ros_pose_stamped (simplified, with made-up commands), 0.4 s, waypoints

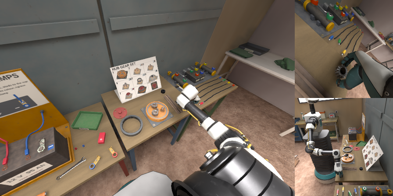R 388 -619 23, 0 0 -100, 16 -99 0, 50, tips 15 13 125, 24 79 126, 6 78 125, -10 40 66, -21 39 60. Base. Camera 98 -50 648, 57 -39 -72, -53 -85 4
pose: {position: {x: 0.3876, y: -0.6192, z: 0.0235}, orientation: {x: -0.997, y: -0.079, z: 0.000, w: 0.000}}
gripper: {position: 0.0504}
thumb: {thumb_x: 0.0151, thumb_y: 0.0130, thumb_z: 0.1245}
index: {index_x: 0.0241, index_y: 0.0792, index_z: 0.1256}
middle: {middle_x: 0.0059, middle_y: 0.0777, middle_z: 0.1254}
ring: {ring_x: -0.0098, ring_y: 0.0402, ring_z: 0.0657}
little: {little_x: -0.0213, little_y: 0.0392, little_z: 0.0597}
base: {forward: 0.0000, left: 0.0000, turn_left: 0.000}

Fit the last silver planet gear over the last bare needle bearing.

pose: {position: {x: 0.3874, y: -0.6197, z: 0.0199}, orientation: {x: -0.997, y: -0.079, z: -0.001, w: 0.000}}
gripper: {position: 0.0371}
thumb: {thumb_x: 0.0152, thumb_y: 0.0194, thumb_z: 0.1245}
index: {index_x: 0.0241, index_y: 0.0699, index_z: 0.1257}
middle: {middle_x: 0.0063, middle_y: 0.0722, middle_z: 0.1254}
ring: {ring_x: -0.0099, ring_y: 0.0408, ring_z: 0.0652}
little: {little_x: -0.0207, little_y: 0.0391, little_z: 0.0591}
base: {forward: 0.0000, left: -0.0004, turn_left: 0.000}
